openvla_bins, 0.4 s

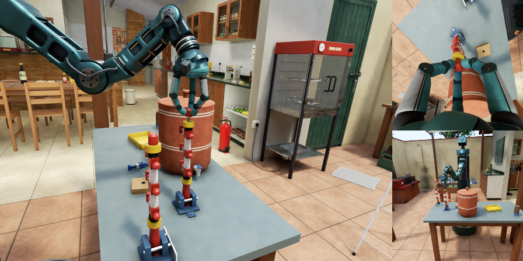R -18 -58 644, -5 95 30, -80 -22 57, 13, tips 0 -14 152, 14 8 152, -12 7 152. Base. Camera 456, 4 -95 -30

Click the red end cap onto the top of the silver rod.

127 141 132 128 128 128 0 128 128 128 128 128 128 128 129 128 128 128 128
